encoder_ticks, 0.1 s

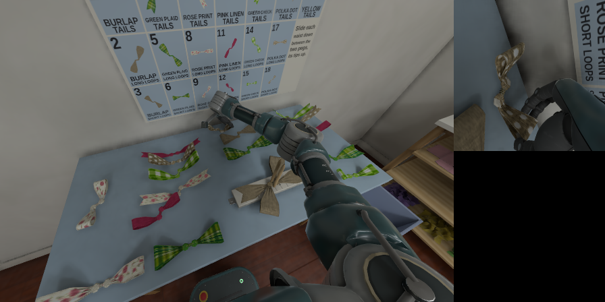R joints 72 28 -73 61 36 -69 10, 737 -225 893, 0 -55 -83, 95 26 -17, 32, tips 15 20 124, 24 67 125, 7 68 126, -10 43 56, -22 41 51. Torso joints 689. Base. Head -17 49. Camera 130 -26 1408, 63 -19 -75, -30 -96 0
2862,2362,1212,2746,2461,1262,2163,32,15,20,124,24,67,125,7,68,126,-10,43,56,-22,41,51,689,0,0,2048,1852,2602

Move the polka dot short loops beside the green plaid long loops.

2862,2362,1212,2746,2461,1262,2163,18,16,28,123,24,63,124,7,64,125,-11,42,57,-21,42,52,689,0,0,2048,1852,2602
